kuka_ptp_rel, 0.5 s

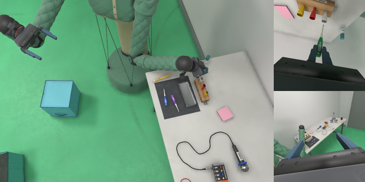R joints 42 25 -13 126 -86 78 -14, 630 -65 569, 10 96 -25, 100 -10 1, 110. L joints 16 -8 54 136 -62 -101 34, 298 666 222, -40 61 -69, -83 -55 0, 18. Torso joints 791. Camera 983 554 1377, -34 -18 -92, -36 93 -5

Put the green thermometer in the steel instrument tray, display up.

R: PTP_REL {A1 -0.05, A2 0.02, A3 0.02, A4 0.06, A5 -0.01, A6 -0.01, A7 0.00}
L: PTP_REL {A1 1.29, A2 -0.34, A3 0.66, A4 0.28, A5 -0.71, A6 0.73, A7 -1.24}
L: GRIP(0.0)
